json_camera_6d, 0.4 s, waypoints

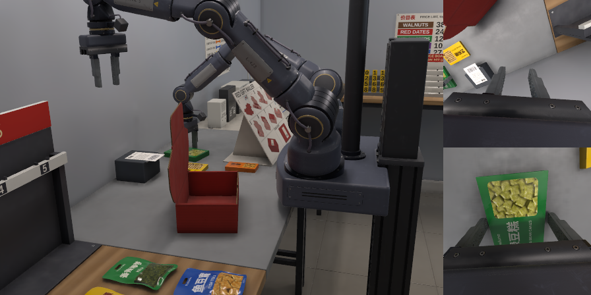R -139 9 1747, 3 96 29, -51 26 -82, 107. L -301 -174 1164, 3 96 29, -74 21 -64, 40. Base. Camera 545, -2 -96 -29
{"right": {"position": [-0.139, 0.009, 1.747], "rotation": [0.858, 0.129, -0.498, -0.513, 0.263, -0.817], "gripper": 0.107}, "left": {"position": [-0.301, -0.174, 1.164], "rotation": [0.670, 0.201, -0.714, -0.742, 0.215, -0.635], "gripper": 0.040}, "base": [0.000, 0.000, 0.000]}

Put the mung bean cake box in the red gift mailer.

{"right": {"position": [-0.139, 0.019, 1.751], "rotation": [0.856, 0.129, -0.500, -0.516, 0.263, -0.815], "gripper": 0.105}, "left": {"position": [-0.300, -0.174, 1.164], "rotation": [0.670, 0.201, -0.714, -0.742, 0.215, -0.636], "gripper": 0.040}, "base": [0.000, 0.000, 0.000]}
